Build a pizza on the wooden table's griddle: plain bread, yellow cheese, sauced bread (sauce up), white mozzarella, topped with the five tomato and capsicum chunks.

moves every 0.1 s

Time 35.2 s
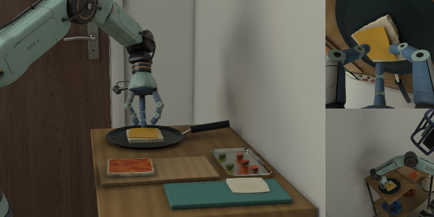C513 R486597630507588453580523556041t500471647i525514647m475514646e443509590

R499495506504500501500t500486500i512507500m487507500
hold
R500499501m495503500
hold
hold
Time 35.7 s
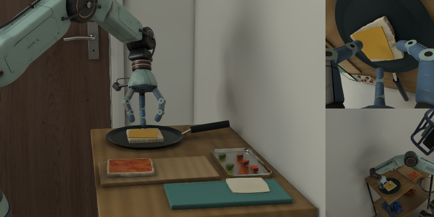C513 R485595632506590457580522556069t500457647i536521647m463521646e442508589

R499487494501500500500i501500500
R499475487503500500500
R499477471507500501500
R499486456509500502500
R499492448511500502500
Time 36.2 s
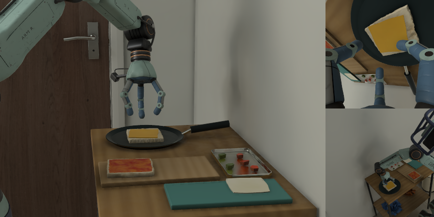C513 R485587620505594465579517558069t500457647i537521647m463521647e440492576

R499496446511501501500
R498497445511501501500
R498498445511500502500
R498498446511500502500
R498498446511500502500
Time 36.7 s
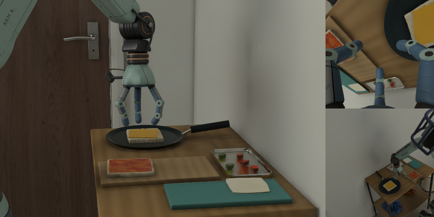C513 R484586591503599487579506561069t500457647i537521647m463521647e433474549

R498498446511500502500
R499498446511501502500
R499498445511501502500
R498499446511500502500
R498501447511500502500
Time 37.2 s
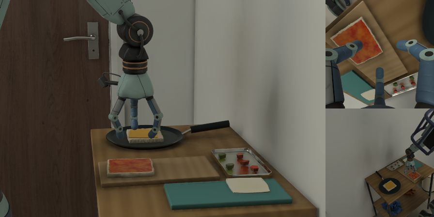C513 R483585561499600509580495560069t500457647i537521647m463521647e422466533

R499503448510500501500
R499504457508499501500
R499504469506499501500
R500502483503500501500
R500501495
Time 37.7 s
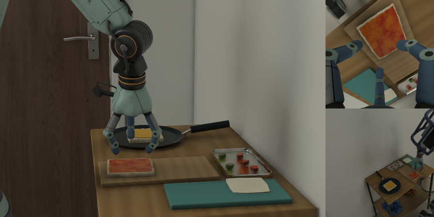C513 R482587542498597524580488559069t500457647i537521647m463521647e422466529

hold
hold
R499511497
R498522494500501500500
R499526495500502500500
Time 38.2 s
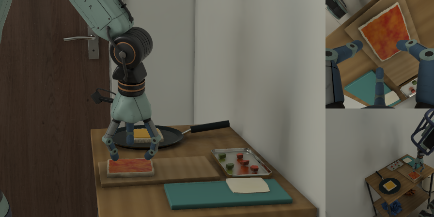C513 R482592540497597523580488558069t500457647i537521647m463521647e425467529

R499526497
R499520502
R499513507
R499506512
R498502516
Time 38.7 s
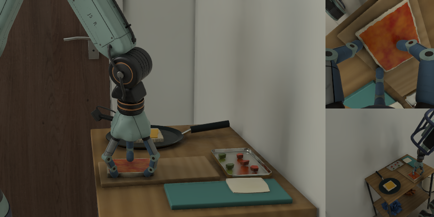C513 R481601542498597523581489557069t500457647i537521647m463521647e432470530

R498500518
R498500518
R498500517
R499498515
R499492508497500500500
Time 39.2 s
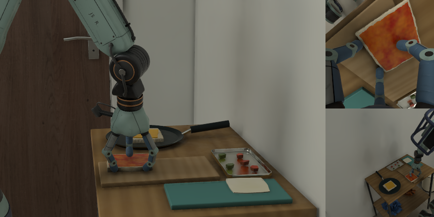C513 R480601552498597523581489557069t500457647i537521647m463521647e431470532

R499486503492500499500
R500484504489500499500
R499487509488500499500
R498494516487500499500
R498499522486500499500
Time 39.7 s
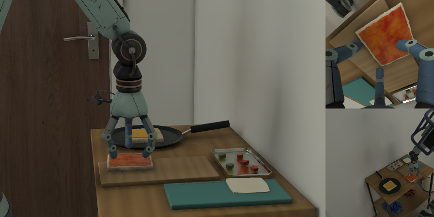C513 R480594556500600503581498559069t500457647i537521647m463521647e425468534

R499502521488500499500
R499502516491501499500
R499500509496501499500
hold
hold
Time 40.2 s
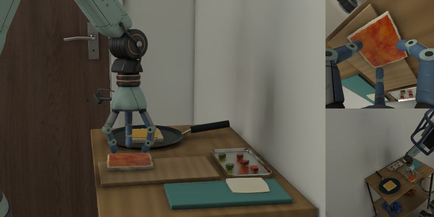C513 R479595562501599490581505558069t500457647i537521647m463521647e428469539

R501501500500500500500
hold
R500500500
R499499500499500500500
R499499505495500500500
